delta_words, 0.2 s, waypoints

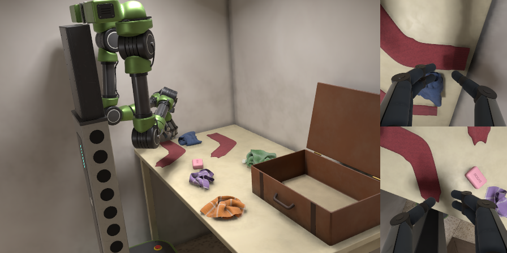R -170 652 1870, 15 98 8, 82 -8 -57, 30, tips 0 -24 145, 12 23 146, -12 23 146. L -202 712 2147, 6 100 3, -47 0 89, 30, tips 0 24 145, 12 -23 147, -12 -23 147. Base. Camera 815, -3 31 95, 100 9 0

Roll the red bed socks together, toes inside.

R left 2 down 5 tipaway 0 close 2t500502500i500498500m500499500 L down 3 away 1 open 1t500500500i500500500m500499500 B500500500
